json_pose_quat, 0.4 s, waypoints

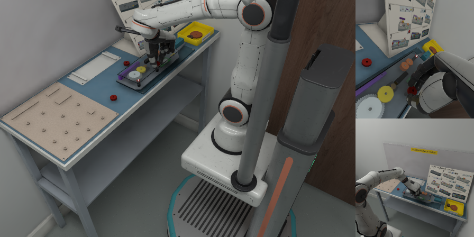R 494 -93 67, 0 0 -100, 28 -96 0, 16, tips 21 48 175, 33 85 177, 9 86 177, -14 57 88, -30 56 79. Base. Camera -232 810 872, 40 -59 -70, -83 -56 0
{"arm": {"position": [0.494, -0.093, 0.067], "rotation": [0.002, -0.990, -0.139, -0.001], "gripper": 0.016, "thumb": [0.021, 0.048, 0.175], "index": [0.033, 0.085, 0.177], "middle": [0.009, 0.086, 0.177], "ring": [-0.014, 0.057, 0.088], "little": [-0.030, 0.056, 0.079]}, "base": [0.000, 0.000, 0.000]}

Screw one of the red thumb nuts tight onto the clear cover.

{"arm": {"position": [0.495, -0.094, 0.068], "rotation": [-0.002, -0.989, 0.150, 0.000], "gripper": 0.002, "thumb": [0.024, 0.069, 0.169], "index": [0.031, 0.076, 0.174], "middle": [0.009, 0.076, 0.173], "ring": [-0.014, 0.058, 0.083], "little": [-0.030, 0.057, 0.075]}}
